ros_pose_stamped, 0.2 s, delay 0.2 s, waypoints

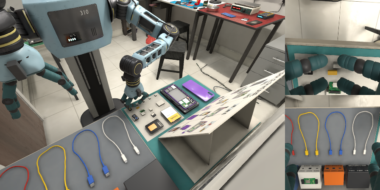R 463 -199 1046, 0 0 -100, 0 100 0, 112, tips 19 -66 131, 19 66 131, -19 66 131, -19 -66 131. L 406 86 776, 0 0 -100, -5 100 1, 11, tips 19 13 109, 19 -14 109, -19 -14 109, -19 14 109. Base. Camera 809 -123 1297, -59 37 -71, 56 83 -3
right_pose: {position: {x: 0.4634, y: -0.1988, z: 1.0462}, orientation: {x: 0.000, y: -1.000, z: 0.000, w: 0.001}}
right_gripper: {position: 0.1117}
right_thumb: {thumb_x: 0.0186, thumb_y: -0.0658, thumb_z: 0.1312}
right_index: {index_x: 0.0186, index_y: 0.0657, index_z: 0.1312}
right_middle: {middle_x: -0.0186, middle_y: 0.0657, middle_z: 0.1312}
right_ring: {ring_x: -0.0186, ring_y: -0.0657, ring_z: 0.1312}
left_pose: {position: {x: 0.4058, y: 0.0864, z: 0.7764}, orientation: {x: 0.023, y: -1.000, z: -0.002, w: 0.001}}
left_gripper: {position: 0.0108}
left_thumb: {thumb_x: 0.0186, thumb_y: 0.0134, thumb_z: 0.1093}
left_index: {index_x: 0.0186, index_y: -0.0135, index_z: 0.1092}
left_middle: {middle_x: -0.0186, middle_y: -0.0141, middle_z: 0.1094}
left_ring: {ring_x: -0.0186, ring_y: 0.0141, ring_z: 0.1094}
base: {forward: 0.0000, left: 0.0000, turn_left: 0.000}

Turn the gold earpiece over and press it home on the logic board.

right_pose: {position: {x: 0.4635, y: -0.1982, z: 1.0463}, orientation: {x: 0.000, y: -1.000, z: 0.000, w: 0.001}}
left_pose: {position: {x: 0.4057, y: 0.0865, z: 0.7695}, orientation: {x: 0.023, y: -1.000, z: -0.002, w: 0.001}}
left_gripper: {position: 0.0107}
left_thumb: {thumb_x: 0.0186, thumb_y: 0.0143, thumb_z: 0.1093}
left_index: {index_x: 0.0186, index_y: -0.0142, index_z: 0.1096}
left_middle: {middle_x: -0.0186, middle_y: -0.0139, middle_z: 0.1092}
left_ring: {ring_x: -0.0186, ring_y: 0.0139, ring_z: 0.1092}
base: {forward: 0.0002, left: -0.0003, turn_left: 0.000}
